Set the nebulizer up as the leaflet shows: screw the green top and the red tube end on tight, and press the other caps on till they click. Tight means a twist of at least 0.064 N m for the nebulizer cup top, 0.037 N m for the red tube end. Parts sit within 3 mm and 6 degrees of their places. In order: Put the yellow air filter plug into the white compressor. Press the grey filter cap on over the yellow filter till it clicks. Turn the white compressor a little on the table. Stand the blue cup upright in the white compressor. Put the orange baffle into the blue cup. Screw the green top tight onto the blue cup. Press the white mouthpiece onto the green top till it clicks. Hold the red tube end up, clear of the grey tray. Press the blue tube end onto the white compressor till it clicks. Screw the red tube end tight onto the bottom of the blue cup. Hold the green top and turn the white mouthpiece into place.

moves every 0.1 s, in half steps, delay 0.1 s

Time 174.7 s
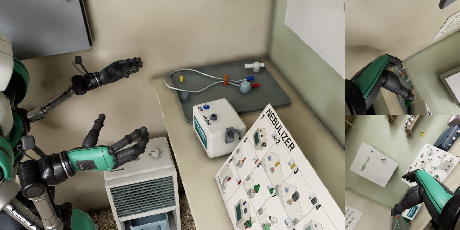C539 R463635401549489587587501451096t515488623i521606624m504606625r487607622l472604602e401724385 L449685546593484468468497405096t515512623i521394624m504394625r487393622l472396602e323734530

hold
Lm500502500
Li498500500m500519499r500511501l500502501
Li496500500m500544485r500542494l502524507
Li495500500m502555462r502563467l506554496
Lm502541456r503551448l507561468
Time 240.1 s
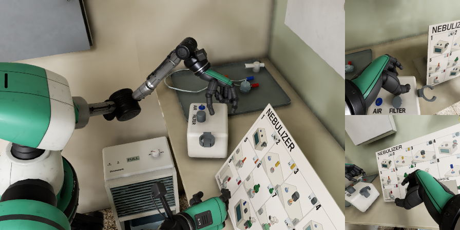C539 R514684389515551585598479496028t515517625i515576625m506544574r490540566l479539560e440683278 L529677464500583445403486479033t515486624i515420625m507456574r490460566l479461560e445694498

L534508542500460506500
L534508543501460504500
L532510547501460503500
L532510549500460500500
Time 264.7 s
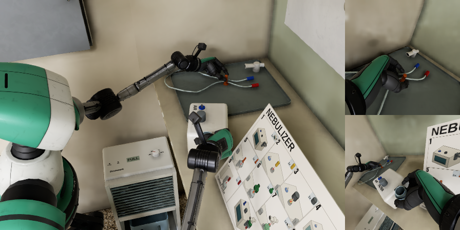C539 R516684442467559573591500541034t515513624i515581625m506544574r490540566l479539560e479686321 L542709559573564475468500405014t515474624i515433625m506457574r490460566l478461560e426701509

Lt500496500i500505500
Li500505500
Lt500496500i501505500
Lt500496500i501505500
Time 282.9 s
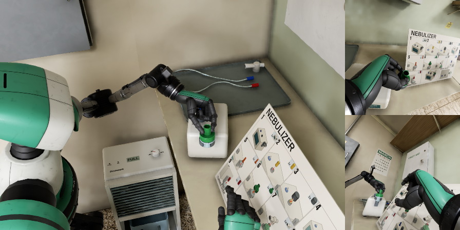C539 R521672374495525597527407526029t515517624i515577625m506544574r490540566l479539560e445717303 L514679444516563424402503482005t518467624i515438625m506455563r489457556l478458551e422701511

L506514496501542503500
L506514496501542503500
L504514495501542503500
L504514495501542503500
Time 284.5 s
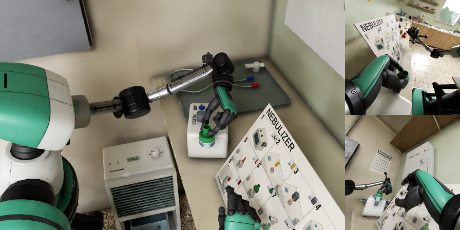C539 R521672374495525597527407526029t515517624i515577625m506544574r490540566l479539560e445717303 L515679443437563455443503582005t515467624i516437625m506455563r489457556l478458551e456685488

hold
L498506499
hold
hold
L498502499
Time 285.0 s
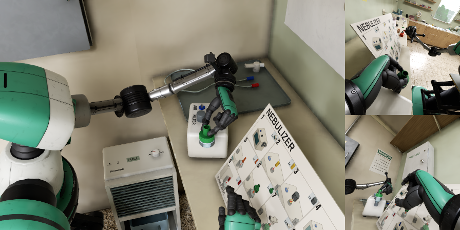C539 R521672374495525597527407526029t515517624i515577625m506544574r490540566l479539560e445717304 L515679443436564457445502584005t514467624i515437625m506455563r489457556l478458551e458683487

L498498499t499480493i503521492e497496509
Lt500493498i501508498
Lt501500500i500499500
Lt500501500i500499500
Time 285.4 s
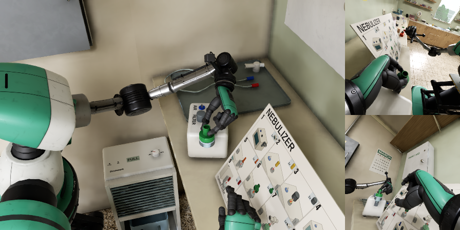C539 R521672374495525597527407526029t515517624i515577625m506544574r490540566l479539560e445717303 L515678443436564457445502584007t514468624i515437625m506455563r489457556l478458551e458682488

Lt500502500i500499500
Lt500502500i500499500
Lt500507500i500495500m500500502r500501501l500501501
R500500500 Lt500510500i500490500m500500504r500502504
L500498500t501508500i500493500m500501504r500501504l501502505
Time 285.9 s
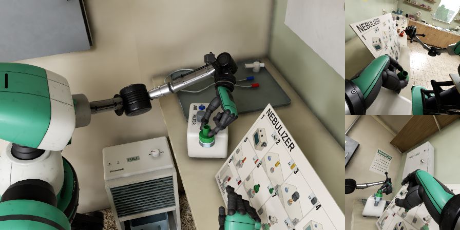C539 R521672374495525597527407526029t515517624i515577625m506544574r490540566l479539560e445717303 L515679443436564457446502584012t514471624i515433625m506455563r490457556l478458551e457682488

Lt501505500i500497500m500500506r500501507l501501504
Lm500500506l501501506
Lm500500506r500501505
L498498499500496500500r500500502l501501503
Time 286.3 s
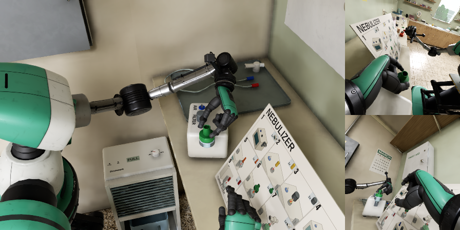C539 R521672374495525597527407526029t515517624i515577625m506544574r490540566l479539560e445717303 L515678443436564457446502584023t515479624i515427625m506456570r490459563l478460556e458682488

L497492501500484500500r500500501
L497486503500470500500l500500501
L496488505500460500500l500500501
L496494505500458500500
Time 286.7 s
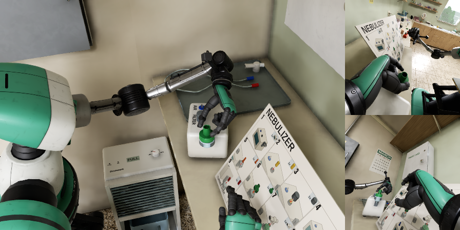C539 R521672374495525597527407526029t515517624i515577625m506544574r490540566l479539560e445717303 L515677443441564451437502578023t515480624i515427625m506456574r490460566l479461559e455685492

L494500504500460500500
L495500502498460499500
L495500502500460500500
L495500502500460500500
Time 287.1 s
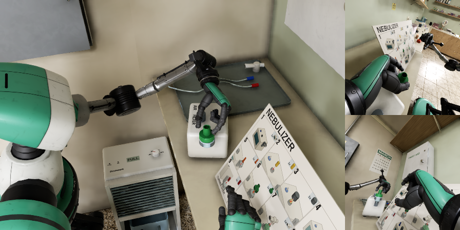C539 R521672374495525597527407526029t515517624i515577625m506544574r490540566l479539560e445717303 L514676443456564437419502559023t515480624i515427625m506456574r490460566l479461560e445692500

L495500502500460500500
L495500502500460500500
L495498502500460500500e450500534
L496498501500458500500
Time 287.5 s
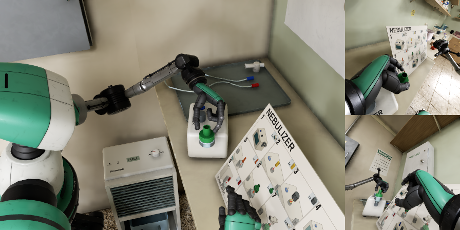C539 R521672374495525597527407526029t515517624i515577625m506544574r490540566l479539560e445717303 L514676443478564426405502530023t515480624i515427625m506456574r490460566l479461560e435695507

L494500500500460500500
L494500500500460500500
L496500501500460500500
L496500501500460500500
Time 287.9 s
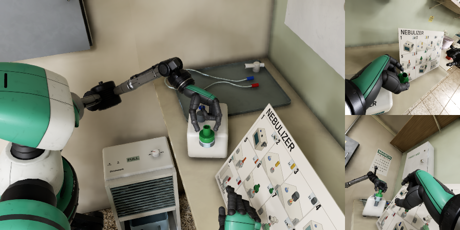C539 R521672374495525597527407526029t515517624i515577625m506544574r490540566l479539560e445717304 L514676443501564423400502501023t515480624i515427625m506456574r490460566l479461560e426694513

L494500498500460500500
L494498498500458500500
L494500498500458500500
L494500498500460500500
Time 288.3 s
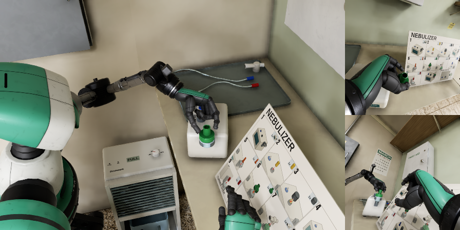C539 R521672374495525597527407526029t515517624i515577625m506544574r490540566l479539560e445717304 L514676443523564427404502472023t515480624i515427625m506456574r490460566l479461560e421692516

L495500496500460500500
L497498497500460500500
L497500497500460500500
L495500496500460500500
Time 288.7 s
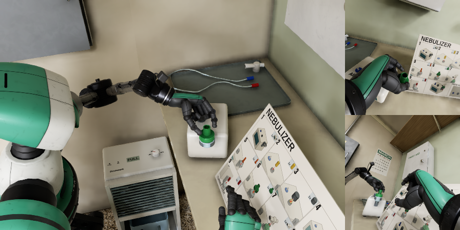C539 R521672374495525597527407526029t515517624i515577625m506544574r490540566l479539560e445717304 L514676443541564434414502449023t515480624i515427625m506456574r490460566l479461560e424693515

L495502496500458500500
L497504497502458501500
L498506495502460501500
L496506494500464500500e548498466
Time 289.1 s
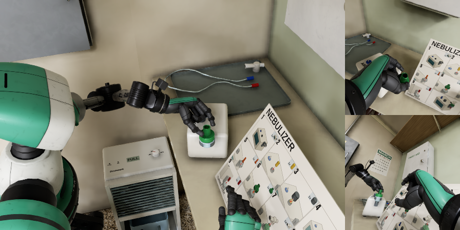C539 R521672374495525597527407526029t515517624i515577625m506544574r490540566l479539560e445717303 L514677443560563451436502423023t515480624i515427625m506456574r490460566l479461560e432694509

L498504495500476500500
hold
hold
hold
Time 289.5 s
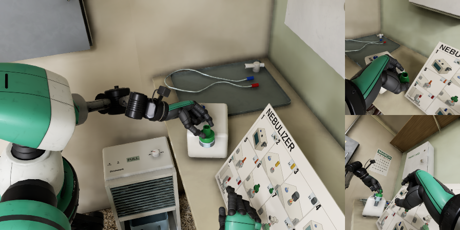C539 R521672374495525597527407526029t515517624i515577625m506544574r490540566l479539560e445717303 L514678443568563463450502413023t515480624i515427625m506456574r490460566l479461560e439694504

Lt500497500i500503500
Lt500495500i500505500
Li500505500
Lt500496500i500505500
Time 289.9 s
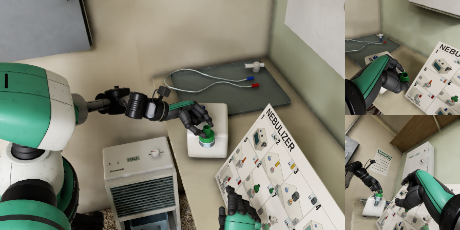C539 R521672374495525597527407526029t515517624i515577625m506544574r490540566l479539560e445717303 L514678443568564463450502413018t515476624i515430625m506456574r490460566l479461560e439694504

Lt500496500i500505500
Lt500496500i500505500
Lt500496500i500505500
Lt500496500i500505500
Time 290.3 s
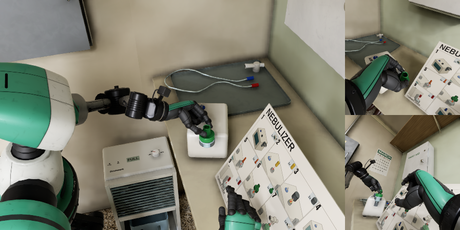C539 R521672374495525597527407526029t515517624i515577625m506544574r490540566l479539560e445717303 L514678443568564463450502413011t515472624i515436626m506456574r490460566l479461560e439694504

Lt500496500i501506500
Lt500495499i501506498
Lt501485495i502516494m500500498r500500498l500499498
Lt502475490i504525489m500500497r500500497l501500497
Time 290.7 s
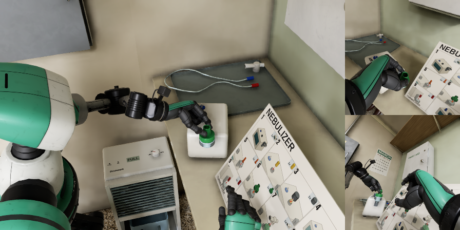C539 R521672374495525597527407526029t515517624i515577625m506544574r490540566l479539560e445717303 L514678443568564463450502413008t515470625i516439626m506456574r490460566l479461560e439694504

L500500500500502500500t503472489i505526488m500500497l501499497
L501506503500516500500i504527488m500500497r500500497l501499498
L502510505500530500500t503476491i502525489m500500497r500500497l501500498
L502514507500538500500t503479493i503522491m500500497l500500498
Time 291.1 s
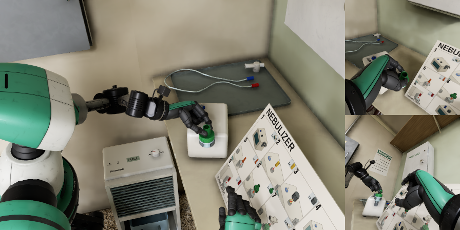C539 R521672374495525597527407525029t515517624i515577625m506544574r490540566l479539560e445717303 L514678443565563458444502417005t516468624i517440625m506456570r490460562l479460556e437694505

L502516507499542502500t501476491i504524490m500500497r500500497l500500498
L502516505499542502500t500473489i504526488m500500497l500500498
L505514504499542502500m500500497r500499497l500499498
L502512505501542503500t498474489m500500497l500499498
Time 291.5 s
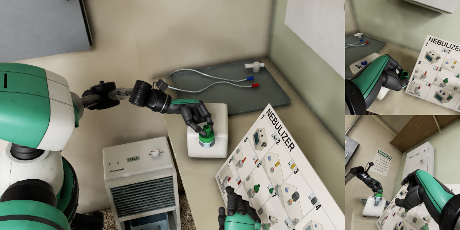C539 R521672374495525597527407525029t515517624i515577625m506544574r490540566l479539560e445717303 L514679443550563441423503437005t520468624i516440625m506456566r490460559l479460553e426694513

L504510506501542503500t497475490i504527488m500500497r500499498e465482522
L505510504499540502500
L505510504499540502500
L505512504499540502500m500499500r500499499l500499499
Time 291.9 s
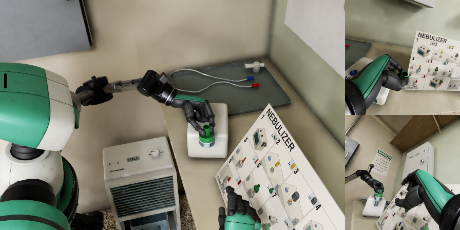C539 R521672374495525597527407525029t515517624i515577625m506544574r490540566l479539560e445717303 L514679443534563430409503458005t519468624i516440625m507456563r490459557l478459552e419691517

L505510504499542502500
L505510504501542503500
L505510504501542503500t496475490r500499499
L505512504501540503500
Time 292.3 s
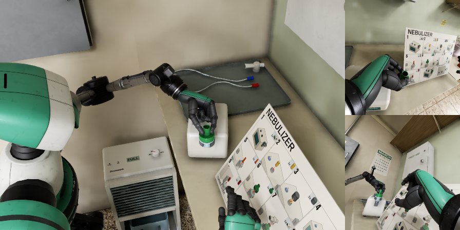C539 R521672374495525597527407525029t515517624i515577625m506544574r490540566l479539560e445717303 L514679443510564423401503490005t519468624i516440625m507455563r490458556l478458551e420691517

L506510502501540503500
L506510502501542503500
L506512502499542502500
L504512501499542502500
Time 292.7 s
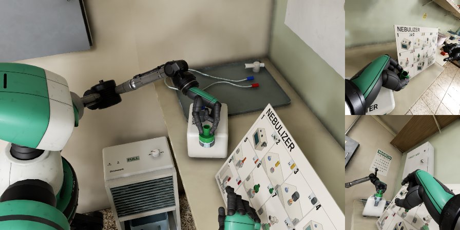C539 R521672374495525597527407526029t515517624i515577625m506544574r490540566l479539560e445717303 L514679443487563424402503519005t518468624i516440625m507455563r490457555l478458551e427693513

L504510499501542503500t495475490i505528487
L504510499502542501500
L504510499502542501500
L505510498502542501500
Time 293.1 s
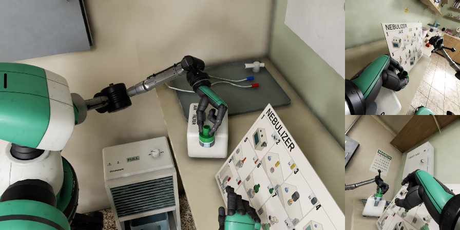C539 R521672374495525597527407526029t515517624i515577625m506544574r490540566l479539560e445717303 L514679443466563430411503546005t518467624i517439625m507455563r490457555l478458551e437693507

L505510498502542501500
L505510498502542501500
L505508498502542501500
L505506498502542501500
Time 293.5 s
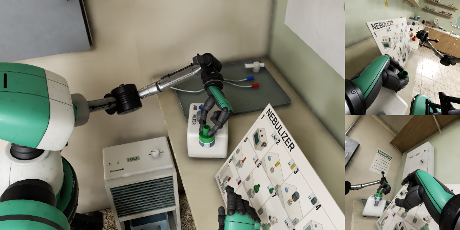C539 R521672374495525597527407526029t515517624i515577625m506544574r490540566l479539560e445717303 L514679443447564443428503570005t517467624i517440625m507455563r490457555l478458551e448689498

L503502497502538501500
L501502496502524501500
L501502498
L500502500500502500500
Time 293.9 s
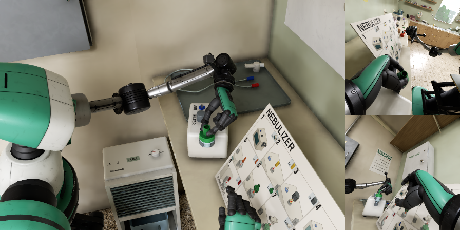C539 R521672374495525597527407526029t515517624i515577625m506544574r490540566l479539560e445717303 L515679443437564456445502583005t516467624i517440625m507455563r490457555l478458551e456682490

hold
Lt499473489i504530485
L500502500t500471488i505532484
L500498500t500478491i503525489
